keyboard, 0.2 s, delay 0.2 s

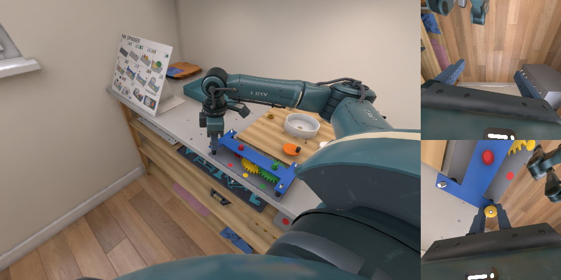R 12 395 427, 0 100 0, 3 0 -100, 25. L -370 304 -31, 0 100 0, -81 0 -59, 110. Base. Head -36 42. Camera 454, 0 67 75, 100 0 0

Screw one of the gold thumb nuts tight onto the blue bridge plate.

R> z10
